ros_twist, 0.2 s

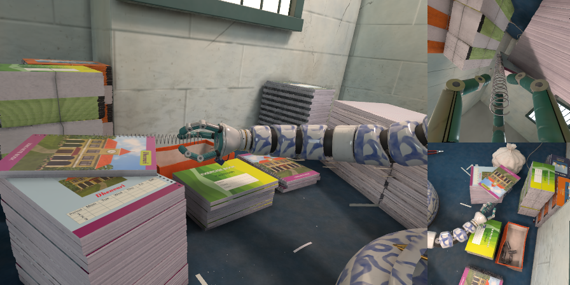R 719 109 244, 44 90 1, -90 43 6, 34, tips 0 -25 146, 22 12 146, -22 13 146. Camera 140 490 480, 73 -61 -33, -61 -78 9

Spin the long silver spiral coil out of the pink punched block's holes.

twist: {linear: {x: 0.000, y: 0.000, z: 0.000}, angular: {x: 0.00, y: 0.00, z: 0.00}}
gripper: {position: 0.030}
thumb: {thumb_x: 0.000, thumb_y: 0.015, thumb_z: 0.000}
index: {index_x: -0.016, index_y: -0.007, index_z: 0.000}
middle: {middle_x: 0.018, middle_y: -0.010, middle_z: -0.001}
